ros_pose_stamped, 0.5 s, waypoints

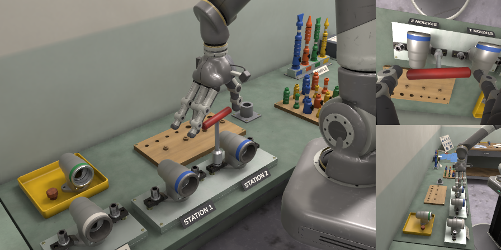R 420 -132 1033, 0 0 -100, 32 95 0, 140, tips 0 -82 176, 30 124 157, 0 81 178, -30 125 157. Camera 28 748 1567, 42 -76 -50, -89 -46 -5
pose: {position: {x: 0.4195, y: -0.1317, z: 1.0334}, orientation: {x: -0.160, y: -0.987, z: 0.001, w: 0.002}}
gripper: {position: 0.1400}
thumb: {thumb_x: 0.0000, thumb_y: -0.0824, thumb_z: 0.1761}
index: {index_x: 0.0303, index_y: 0.1243, index_z: 0.1573}
middle: {middle_x: 0.0000, middle_y: 0.0809, middle_z: 0.1784}
ring: {ring_x: -0.0303, ring_y: 0.1247, ring_z: 0.1570}

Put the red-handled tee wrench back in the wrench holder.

pose: {position: {x: 0.4201, y: -0.1301, z: 1.0356}, orientation: {x: -0.112, y: -0.994, z: 0.001, w: 0.002}}
gripper: {position: 0.1299}
thumb: {thumb_x: 0.0000, thumb_y: -0.0774, thumb_z: 0.1761}
index: {index_x: 0.0303, index_y: 0.1234, index_z: 0.1574}
middle: {middle_x: 0.0000, middle_y: 0.0749, middle_z: 0.1785}
ring: {ring_x: -0.0303, ring_y: 0.1247, ring_z: 0.1572}
